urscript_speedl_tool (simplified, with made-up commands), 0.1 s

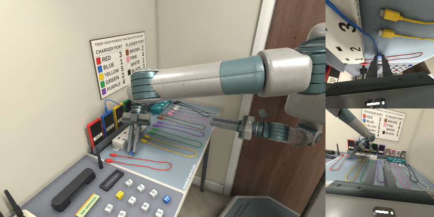R 238 457 735, -86 10 50, 50 -1 87, 26. L -148 547 649, -12 74 -67, 98 0 -17, 15. Base. Camera 569, -1 46 89, 100 1 0

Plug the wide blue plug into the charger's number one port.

right: speedl(in_tool([0.000, 0.000, 0.000, 0.00, 0.00, 0.00]), a=5)
right: rq_move(204)
left: speedl(in_tool([-0.082, -0.001, -0.090, 0.00, 0.00, 0.00]), a=5)
left: rq_move(255)
set_base([0.000, 0.000, 0.00])
